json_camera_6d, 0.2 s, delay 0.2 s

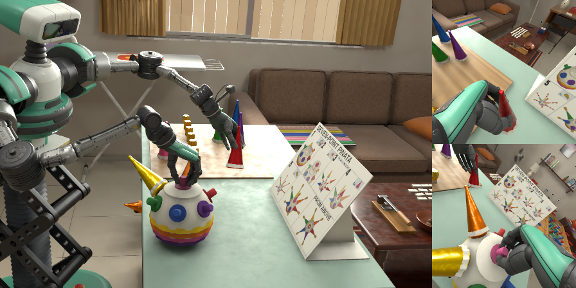R -93 100 1374, -6 93 37, 92 -9 37, 14, tips 17 33 124, 21 63 125, 3 60 125, -12 57 121, -28 59 109. L 77 7 1734, 36 91 -22, -43 -4 -90, 26, tips 15 -25 124, 21 -64 125, 4 -68 125, -12 -60 122, -28 -62 109. Base. Camera 801, 7 -92 -37
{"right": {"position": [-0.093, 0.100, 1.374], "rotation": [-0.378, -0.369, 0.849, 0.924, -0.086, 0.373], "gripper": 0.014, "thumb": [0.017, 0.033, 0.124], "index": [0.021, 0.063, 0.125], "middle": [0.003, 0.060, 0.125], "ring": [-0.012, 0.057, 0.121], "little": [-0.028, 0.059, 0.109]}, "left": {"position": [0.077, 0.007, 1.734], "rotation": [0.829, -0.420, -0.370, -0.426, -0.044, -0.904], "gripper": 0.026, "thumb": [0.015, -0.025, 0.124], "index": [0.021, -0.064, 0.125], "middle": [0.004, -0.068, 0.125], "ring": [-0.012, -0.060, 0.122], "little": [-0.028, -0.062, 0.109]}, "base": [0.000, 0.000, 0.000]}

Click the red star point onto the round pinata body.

{"right": {"position": [-0.093, 0.100, 1.374], "rotation": [-0.656, -0.323, 0.682, 0.752, -0.201, 0.628], "gripper": 0.001, "thumb": [0.014, 0.045, 0.120], "index": [0.020, 0.055, 0.123], "middle": [0.004, 0.056, 0.123], "ring": [-0.012, 0.057, 0.121], "little": [-0.027, 0.059, 0.109]}, "left": {"position": [0.046, 0.018, 1.638], "rotation": [0.851, -0.428, -0.304, -0.483, -0.414, -0.772], "gripper": 0.011, "thumb": [0.017, -0.045, 0.119], "index": [0.021, -0.051, 0.121], "middle": [0.004, -0.061, 0.123], "ring": [-0.012, -0.058, 0.121], "little": [-0.027, -0.061, 0.109]}, "base": [0.000, 0.000, 0.000]}
